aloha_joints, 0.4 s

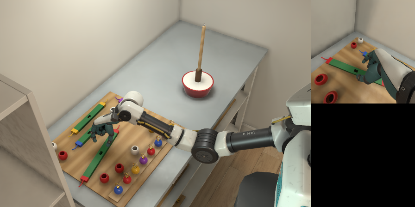R joints 57 0 62 17 -72 13, 726 -162 74, 3 39 -92, 100 -7 0, 26, tips 15 18 125, 15 76 125, 6 44 74, -10 40 66, -21 39 60. Torso joints 247. Base. Camera 270 528 1074, 22 -68 -70, -95 -31 0
[0.989, 0.004, 1.083, 0.288, -1.258, 0.219, 0.28, 0.015, 0.018, 0.125, 0.015, 0.076, 0.125, 0.006, 0.044, 0.074, -0.010, 0.040, 0.066, -0.021, 0.039, 0.060, 0.247, 0.000, 0.000, 0.000]

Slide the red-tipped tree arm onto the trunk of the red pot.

[0.968, -0.021, 1.041, 0.270, -1.193, 0.211, 0.27, 0.015, 0.018, 0.125, 0.015, 0.075, 0.126, 0.007, 0.044, 0.074, -0.010, 0.040, 0.066, -0.021, 0.040, 0.059, 0.247, 0.000, 0.000, 0.000]
